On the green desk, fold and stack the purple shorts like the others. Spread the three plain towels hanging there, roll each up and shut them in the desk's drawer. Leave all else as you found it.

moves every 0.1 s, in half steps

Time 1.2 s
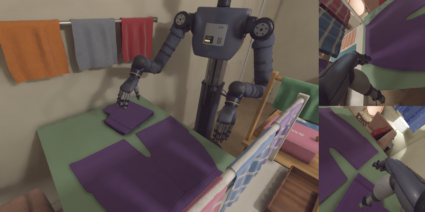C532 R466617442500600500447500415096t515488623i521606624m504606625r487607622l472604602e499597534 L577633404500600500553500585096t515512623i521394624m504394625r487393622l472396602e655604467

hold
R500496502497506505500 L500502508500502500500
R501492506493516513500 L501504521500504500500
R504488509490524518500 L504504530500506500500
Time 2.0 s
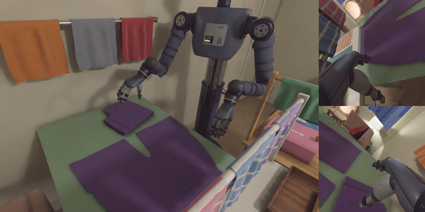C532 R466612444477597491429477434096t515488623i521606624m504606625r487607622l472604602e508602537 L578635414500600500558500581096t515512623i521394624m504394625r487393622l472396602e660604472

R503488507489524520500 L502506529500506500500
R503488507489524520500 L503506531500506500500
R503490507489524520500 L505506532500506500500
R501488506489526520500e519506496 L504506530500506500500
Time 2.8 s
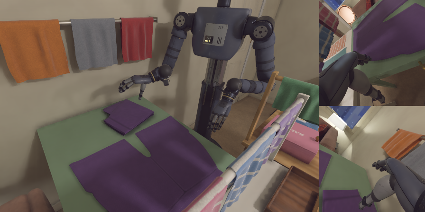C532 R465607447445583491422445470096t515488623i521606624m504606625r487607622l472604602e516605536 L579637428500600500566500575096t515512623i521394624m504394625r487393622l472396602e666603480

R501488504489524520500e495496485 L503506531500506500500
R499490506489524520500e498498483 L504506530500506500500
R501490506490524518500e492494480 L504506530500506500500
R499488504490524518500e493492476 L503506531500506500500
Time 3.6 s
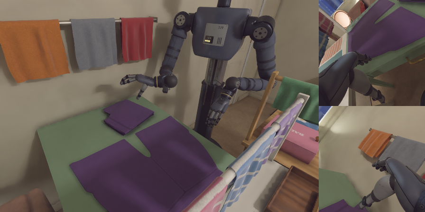C532 R464602449426567500433426500096t515488623i521606624m504606625r487607622l472604602e515603529 L580639438500600500571500571096t515512623i521394624m504394625r487393622l472396602e671601486

hold
R500500500
R502500498
R503500497 L502500500 B500500498
R503500495 L504500499 B500500495
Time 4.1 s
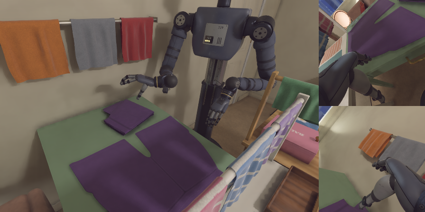C532 R464602449426567500433426500096t515488623i521606624m504606625r487607622l472604602e515603528 L580639438500600500571500571096t515512623i521394624m504394625r487393622l472396602e671601486

R503498495500498500500 L504498499500498500500 B500500491
R504498493 L504498499 B500500489
R507500489500498500500 L508500500500498500500 B500500487
R512500482500496500500 L513500499500496500500 B500500486
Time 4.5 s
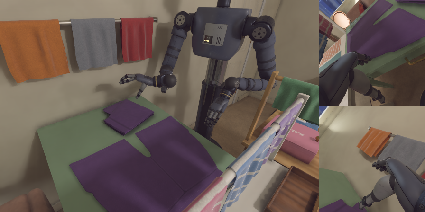C532 R463602451426567502433426501096t515488623i521606624m504606625r487607622l472604602e516603530 L579639439500600500572500569096t515512623i521394624m504394625r487393622l472396602e671601484

R515500479500494500500 L515500497500494500500 B500500484
R516500475500494500500 L517500496500494500500 B500500482
R516500473500494500500 L519500496500494500500 B500500480
R519500470498494500500 L521500497500494500500 B500500480
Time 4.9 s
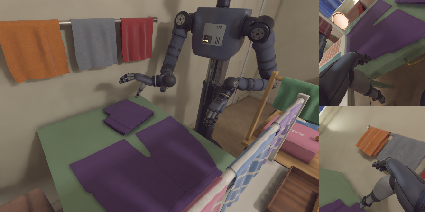C532 R462602453426567503433426502096t515488623i521606624m504606625r487607622l472604602e517603531 L577639439500600500573500569096t515512623i521394624m504394625r487393622l472396602e671599482

R520500466498492500500 L524500495500492500500 B500500479
R523500464500492500500 L526500496500492500500 B500500478
R525500465500492500500 L528500494500492500500 B500500477
R525500463500490500500 L528500494500492500500 B500500477
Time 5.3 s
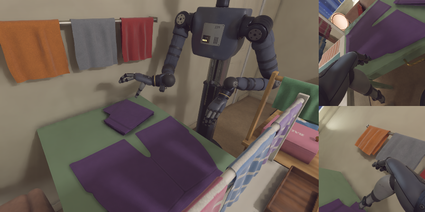C532 R462602454426567503433426503096t515488623i521606624m504606625r487607622l472604602e519602531 L577639439499600500573500568096t515512623i521394624m504394625r487393622l472396602e672597479

R523500460500490500500 L528500496500492500500 B500500477
R523500460500492500500 L528500494498492498500 B500500478
R523500460500492500500e503492478 L528500494498490498500 B500500478
R523500460500490500500 L528500494500490500500 B500500479
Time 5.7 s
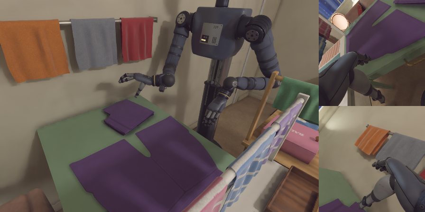C532 R461602454426567504433426503096t515488623i521606624m504606625r487607622l472604602e521601532 L577639439500600500573500568096t515512623i521394624m504394625r487393622l472396602e672594477

R523498462500490500500 L526500496500492500500 B500500480
R525500465500492500500 L526500496500492500500 B500500482
R523500464500492500500 L526500496500492500500 B500500484
R520500468500492500500 L524500495500494500500 B500500486
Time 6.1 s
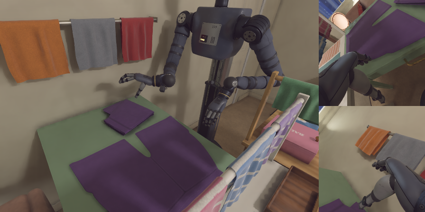C532 R462602453426567503433425502096t515488623i521606624m504606625r487607622l472604602e523600531 L577639439500600500573500569096t515512623i521394624m504394625r487393622l472396602e673591476

R517500471498494500500 L519500496500494500500 B500500487
R516500475498494500500 L517500496500494500500 B500500489
R513500478500494500500 L515500497500496500500 B500500492
R512500482 L513500499500496500500 B500500495
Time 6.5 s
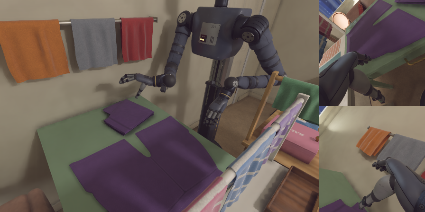C532 R463602452426567502433425501096t515488623i521606624m504606625r487607622l472604602e524599531 L578639439500600500572500569096t515512623i521394624m504394625r487393622l472396602e674589475

R510498484500498500500 L513500499500496500500 B500500497
R507500487500496500500 L511500498
R506500493 L506500499500498500500
R503500497
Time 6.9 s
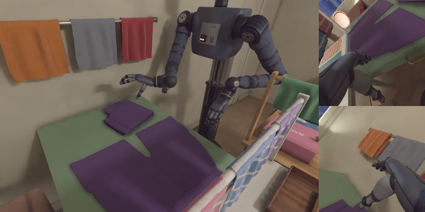C532 R464602449425567501433425500096t515488623i521606624m504606625r487607622l472604602e525598530 L580639438500600500571500570096t515512623i521394624m504394625r487393622l472396602e675587476

R503500497 L502500500
hold
hold
hold
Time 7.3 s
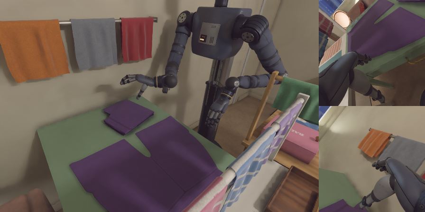C532 R464602449425567501433425500096t515488623i521606624m504606625r487607622l472604602e525598529 L580639438500600500571500570096t515512623i521394624m504394625r487393622l472396602e676587476

hold
hold
Le493506523
Le483512549
Le476514562
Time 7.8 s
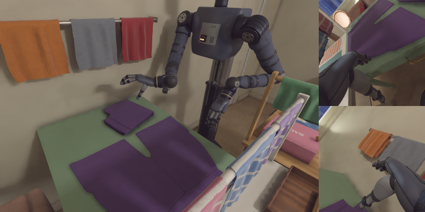C532 R464602449425567501433425500096t515488623i521606624m504606625r487607622l472604602e525598529 L580639438500600500571500570096t515512623i521394624m504394625r487393622l472396602e674589481

Le471514563
Le469514563
Le472510551
hold
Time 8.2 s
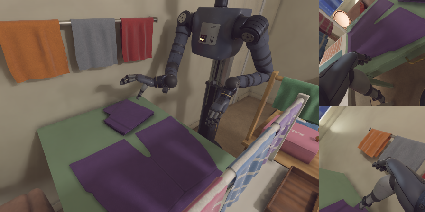C532 R464602449426567501433426500096t515488623i521606624m504606625r487607622l472604602e525598529 L580639438500600500571500570096t515512623i521394624m504394625r487393622l472396602e668591494

hold
R525516508504492491500t500502501i500498501m500498500r500498500l500499501e491508521 L488500479t500498501i500502501m500502500r500502500l500501501
R548534515506484481500t500507502i500497501r500495500l500497502e485514540 L477502458500498500500t500494502i500503501r500505500l500503502
R553542518507482477500t500502501m500497500r500497500l500498501e498516545 L472502451t500498501m500503500r500503500l500502501
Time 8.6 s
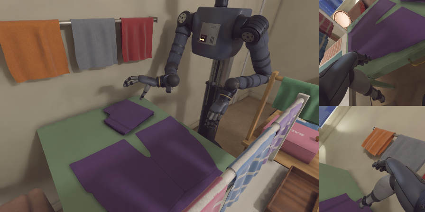C532 R470606450430572498428430494096t515490624i521604625m504605625r488604622l472603603e523600534 L578640434500600500571500571096t515510624i521396625m504395625r488396622l472397603e665595490

R554540516510480476500t500507502i500493502m500496500r500496500l500497502e513518540 L472502451500498500500t500493502i500507502m500504500r500505500l500503502
R556540517510480476500t500518503i500487502m500493500r500497500e520518537 L472502451t500482503i500512502m500507500r500503500
R558540517507482477500t500504500i500496500m500495500r500495500l500497501e520516537 L474502451500498500500t500496500i500504500m500505500r500505500l500503501
R556540517507482477500i500500499m500496500 L474500451i500500499m500504500
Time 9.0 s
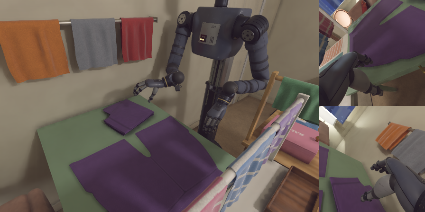C532 R483615454445583494419445479077t515504627i521593627m504598625r488599622l472599605e527604542 L571640423500600500570500572078t515497627i521406627m504402625r488401622l472401605e657600480

R554540516509482477500t500496499r500496500l500497502 L474502453t500501499i500499499m500502500r500504500l500503502
R554540516509482477500t500514501i500493501m500494500r500497500 L472502453498498500500t500483501i500509501m500507500
R554540514508480475500t500502499i500497499r500495500l500497502 L472502451t500498499i500503499m500505500r500504500l500503502
R554540516508480475500i500498499r500497500 L474502451500498500500t500504499i500498499m500501500
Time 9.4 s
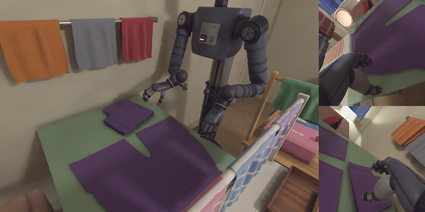C532 R496625457462592492415462463070t515507626i521591626m504593625r488595622l472596607e532606550 L565641412500600500569500572067t515491626i521410626m504408625r488405622l472404607e650603471

R554540516509482477500t500496498i500500499m500497500r500496500l500498501 L474502453t500497499i500502500m500503500r500505500l501504502
R554540514509482477500t500502500i500498500r500497500l500497501e507506524 L472500453t500500499i500503500r500503500
R554540514507482477500t500515501i500492501m500495500r500495500l500496501 L472500451500498500500t500492500i500506500r500505500l500504501
R552542516507482477500t500504500i500498500m500499500r500497500 L472502451t500501499i500500499m500503500r500503500l500502501
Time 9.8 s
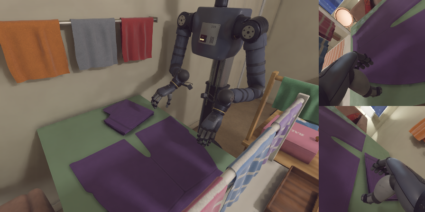C532 R509634461480598495416480449068t515507625i521589626m504590625r488590622l472591608e534608556 L559641401500600501568499573067t515493625i521412626m504410625r488410622l473409608e642605462

R552542514510480476500t500513499i500493500m500496500r500496500l500496501 L474502453t500495500i500501500r500505500l500503501
R554540514510480476500t500498499i500499499m500497500r500497500 L474502453498498502500t501483498i500508500m500506499r500503500
R550538514507482477500t500507500i500496500m500496500 L475502455t500496500i500503500m500501500l500502500
R531524509503490486500t500494500i500501500m500498500 L484500472t500505500i500501500m500502500
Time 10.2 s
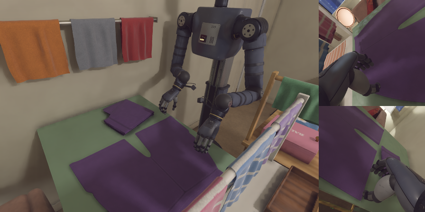C532 R521643464498600499423498437057t515513624i521585625m504585625r488586622l472587609e536608560 L553642390500600500567500574050t516481624i521417625m504415625r488414622l473412609e634605454

hold
Ri500501500
Rt500498500
hold
